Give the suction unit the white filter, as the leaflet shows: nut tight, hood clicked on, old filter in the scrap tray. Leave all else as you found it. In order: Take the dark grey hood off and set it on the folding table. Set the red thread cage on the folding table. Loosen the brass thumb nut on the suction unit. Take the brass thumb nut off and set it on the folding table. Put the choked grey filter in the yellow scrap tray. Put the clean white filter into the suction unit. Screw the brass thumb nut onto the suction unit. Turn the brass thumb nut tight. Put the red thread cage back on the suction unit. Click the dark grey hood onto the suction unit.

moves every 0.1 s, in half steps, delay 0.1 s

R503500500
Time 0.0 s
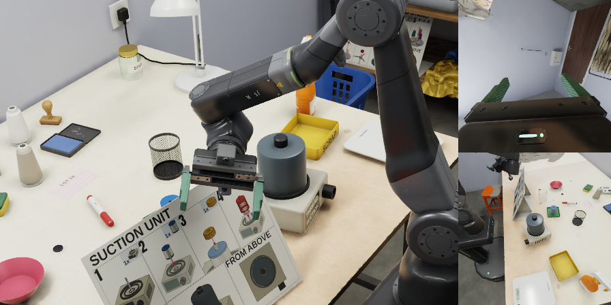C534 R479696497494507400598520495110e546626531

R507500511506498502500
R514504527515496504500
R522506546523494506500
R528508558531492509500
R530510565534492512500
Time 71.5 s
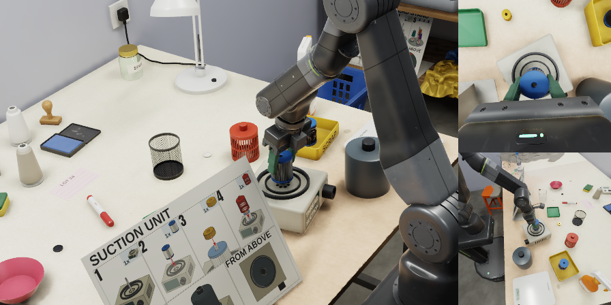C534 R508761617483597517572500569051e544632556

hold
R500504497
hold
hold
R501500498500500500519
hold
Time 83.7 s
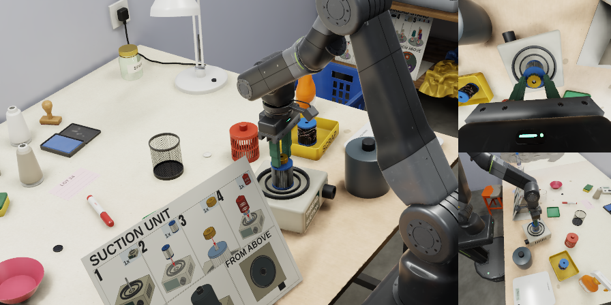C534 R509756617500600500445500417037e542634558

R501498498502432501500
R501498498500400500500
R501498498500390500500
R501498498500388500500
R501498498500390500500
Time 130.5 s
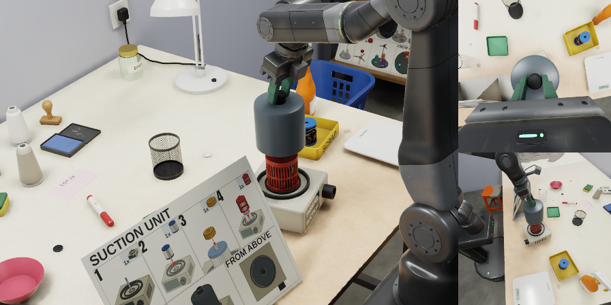C534 R508714617478595522572500569031e567621532

hold
R501522498
R501546498
R498564499
R500572497
R501578498
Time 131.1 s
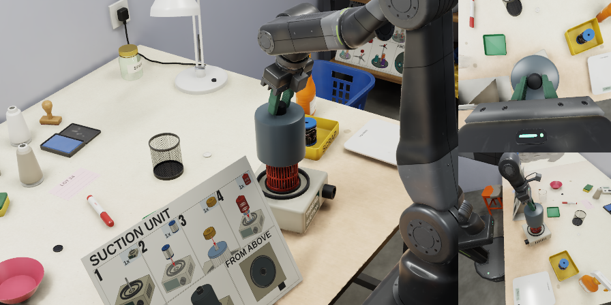C534 R508723617478595522572500569031e564622535

R501574498
R501556498
R501536498
R501524498
R501522498
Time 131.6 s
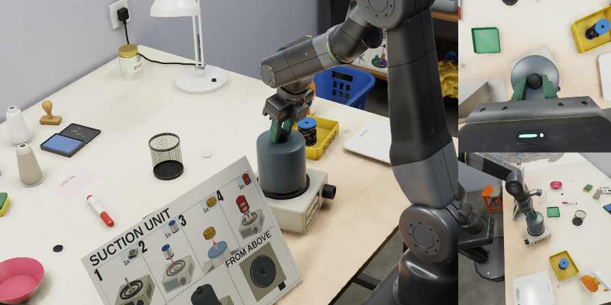C534 R508740617478595522572500569031e557625543

R501520498
R501520496
R500520497500500500500
hold
hold
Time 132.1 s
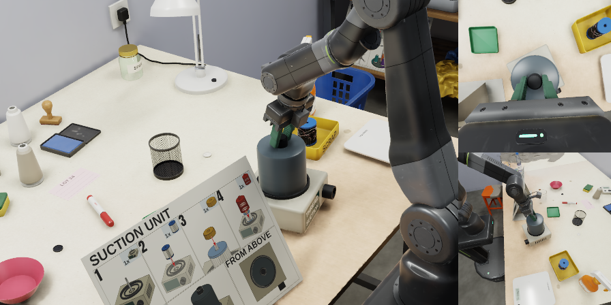C534 R508743617478595523572500569031e555625544

R502514497
R502506497
R502500497
R501494496
R501492496
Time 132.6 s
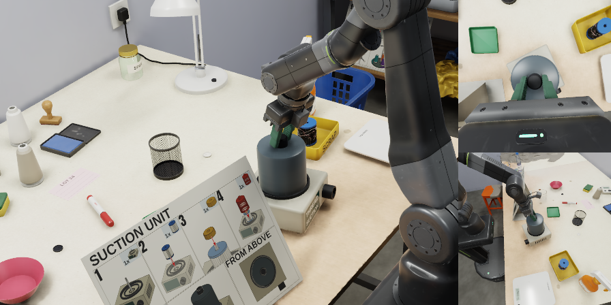C534 R508743617478595523572500569031e556625544

hold
hold
R501492498498500499519
hold
hold
hold
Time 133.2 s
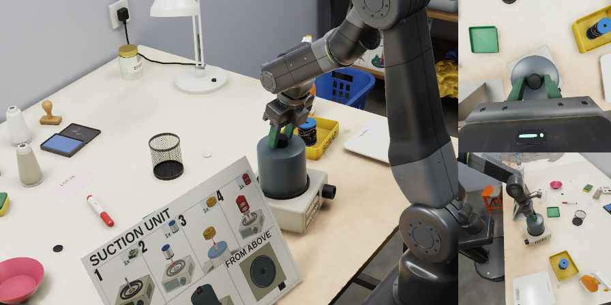C534 R508742617478595523572500569050e556625544

hold
hold
R500486497500500500520
R500462497
R506434492
R515416481
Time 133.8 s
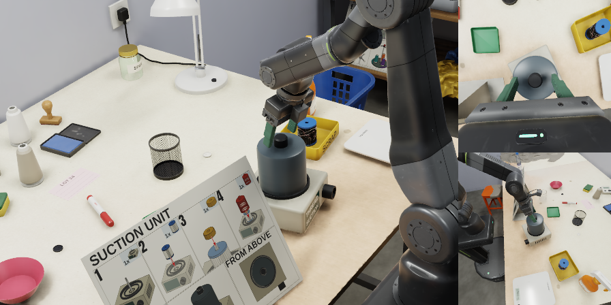C534 R508738617479595522572500569070e558624542

R526414464
R537426448
R539442442
R534456451
R523472468
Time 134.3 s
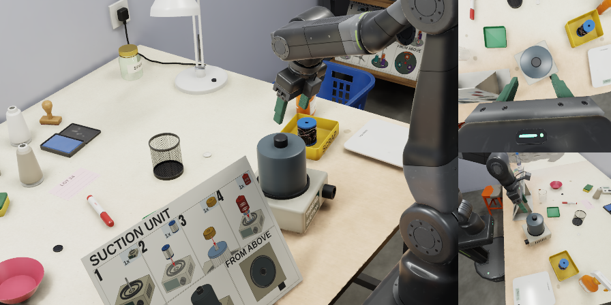C534 R515718607478595523572500569070e574620525

R508488486
hold
R500502500
hold
hold
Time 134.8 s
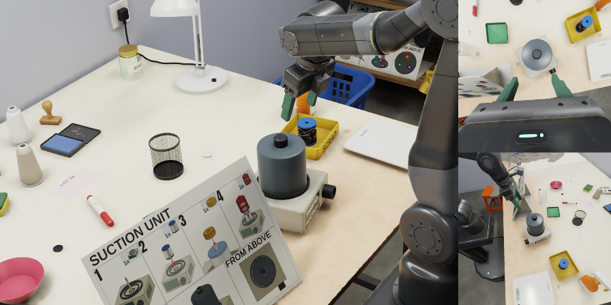C534 R518714603479595522572500569070e578620520

hold
hold
hold
hold
hold
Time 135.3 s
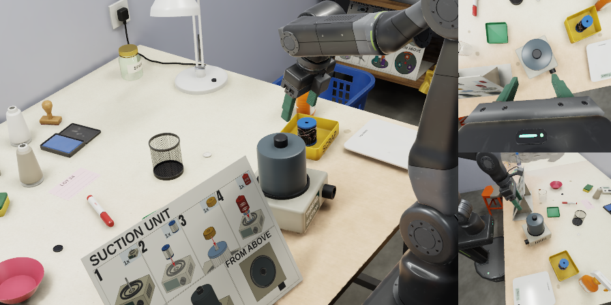C534 R519714603479595522572500569070e578620520

hold
hold
hold
hold
hold
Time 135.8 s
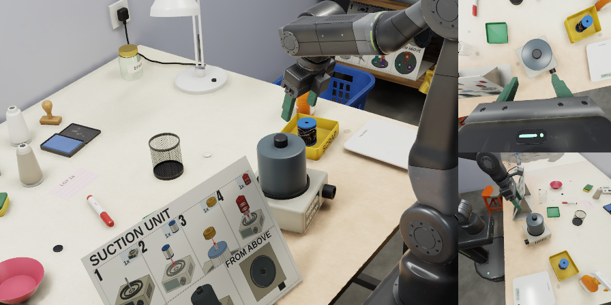C534 R519714603479595522572500569070e578620520

done
